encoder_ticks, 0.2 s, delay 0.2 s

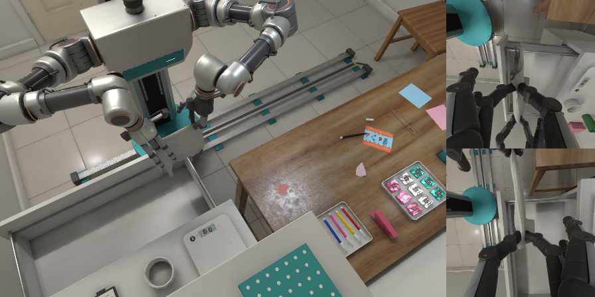R joints 118 44 -95 119 119 -78 74, 499 -142 982, -1 27 -96, 100 1 0, 0, tips 0 -6 146, 23 78 145, 0 11 148, -23 77 146. L joints 114 23 -99 90 -61 76 65, 500 0 983, 0 -27 -96, 100 1 0, 0, tips 0 4 145, 23 -78 145, 0 -13 147, -23 -77 145. Torso joints 527. Base. Camera 1050 -211 1857, -42 25 -87, 49 87 1
3394,2549,969,3403,3407,1155,2888,0,0,-6,146,23,78,145,0,11,148,-23,77,146,3348,2310,917,3077,1350,2914,2793,0,0,4,145,23,-78,145,0,-13,147,-23,-77,145,527,0,0,2048

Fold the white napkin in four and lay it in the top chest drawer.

3396,2549,970,3405,3408,1156,2890,0,0,14,135,23,77,145,0,-20,131,-23,77,146,3349,2312,918,3079,1350,2913,2793,0,0,-31,118,23,-79,145,0,37,106,-23,-78,145,527,0,-115,2049
